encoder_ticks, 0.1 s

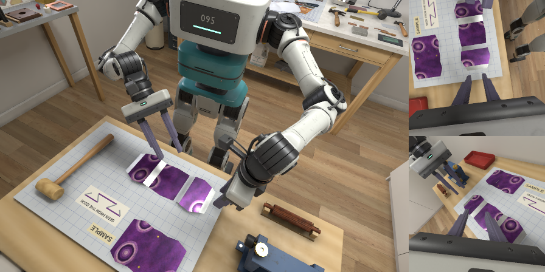R joints 51 16 -44 101 -124 79 32, 527 60 986, 32 62 -72, 52 -75 -42, 49. L joints 74 36 -61 66 -96 97 -68, 574 245 944, -2 -25 -97, -100 8 0, 33. Torso joints 375. Base. Camera 847 256 1491, -63 -19 -75, -39 92 9
2627,2225,1544,3192,635,2943,2415,49,2893,2462,1356,2793,955,3153,1269,33,375,0,0,2048

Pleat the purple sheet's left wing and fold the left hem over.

2640,2164,1514,3084,592,2917,2442,47,2876,2463,1352,2793,950,3135,1264,33,375,0,0,2048
